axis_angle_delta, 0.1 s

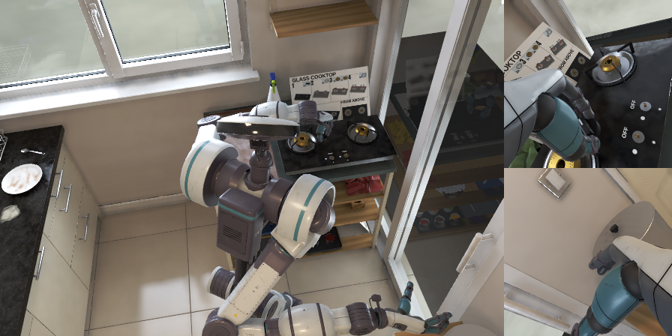R 83 -616 249, 95 -27 -17, -29 -95 -12, 119, tips 21 -14 152, 30 130 154, 6 130 155. L 718 46 178, -1 -1 -100, -100 10 1, 30, tips 21 -32 153, 30 -83 155, 6 -82 154. Base. Camera -701 -526 1660, 54 39 -74, 51 -86 -8

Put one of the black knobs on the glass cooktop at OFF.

right position: 0.0 0.0 0.0; rotation: 0.01 -0.52 0.85 0.1; thumb: 0.0 0.0 0.0; index: 0.0 0.0 0.0; middle: 0.0 0.0 0.0
left position: 0.9 -3.5 -1.4; rotation: 0.06 -0.03 1.00 10.0; gripper: 1.5; thumb: 0.2 -2.5 -0.7; index: -0.1 1.7 -0.5; middle: 0.1 0.8 -0.3
base: 0.0 0.0 0.0
